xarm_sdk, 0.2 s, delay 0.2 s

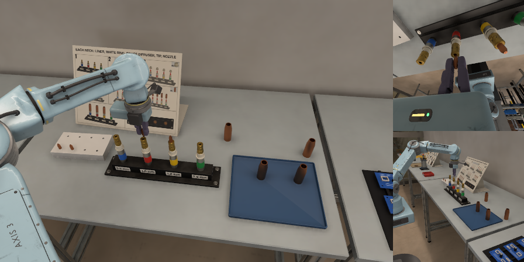R 587 24 186, 0 0 -100, -14 -99 0, 9. Base. Camera 48 -173 717, 71 6 -70, 6 -100 -3
arm.set_servo_cartesian([586.8, 23.5, 185.6, -179.8, 0.3, -8.2])
arm.set_gripper_position(101)
base.move(0.0, 0.0, 0.0)

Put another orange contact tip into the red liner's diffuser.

arm.set_servo_cartesian([584.9, 27.3, 177.9, -180.3, 0.3, -8.2])
arm.set_gripper_position(0)
